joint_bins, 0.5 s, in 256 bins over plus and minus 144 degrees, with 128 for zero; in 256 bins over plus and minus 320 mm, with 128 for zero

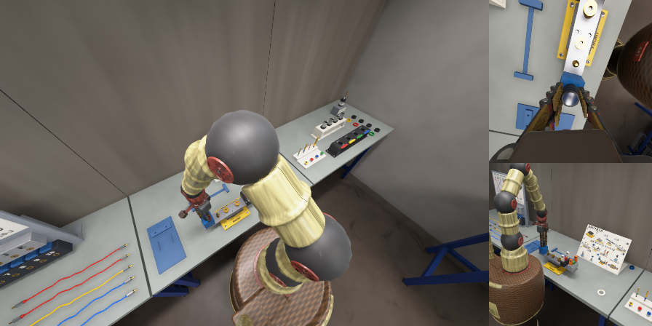R joints -21 -2 39 115 2 28 92, 396 144 1022, -1 1 -100, -96 -29 1, 32. Torso joints 337. Base. Camera 38 152 1822, 52 -35 -78, -55 -84 0

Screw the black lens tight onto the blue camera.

128 128 128 128 128 128 179 52 128 128 128 128
